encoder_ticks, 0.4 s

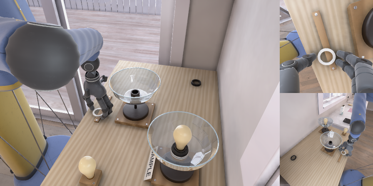R joints 99 35 -117 137 -69 -10 -142, 486 -141 24, -1 0 -100, 86 -51 -1, 61, tips 0 -43 177, 15 41 178, -15 41 178. Torso joints 725. Base. Camera 743 -850 713, -6 78 -63, 100 7 -1
3173,2449,715,3602,1259,1931,436,61,0,-43,177,15,41,178,-15,41,178,725,0,0,2048

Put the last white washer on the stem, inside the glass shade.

3169,2449,713,3600,1260,1926,433,47,0,-33,177,15,35,178,-15,34,178,725,0,0,2048
